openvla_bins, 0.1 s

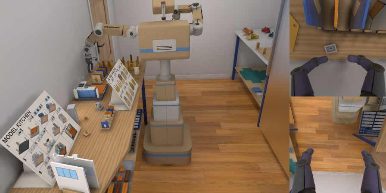R 331 -592 2429, 7 87 49, -99 2 10, 126, tips 0 -74 146, 0 74 147. L -539 -253 2359, 7 87 48, -7 49 -87, 47, tips 0 32 130, 0 -31 130. Base. Camera 959, -7 -87 -49

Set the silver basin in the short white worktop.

128 128 128 128 128 128 255 128 128 128 128 128 128 129 131 135 128 120 124 94 128 128 128 128 128 128 128 128 128
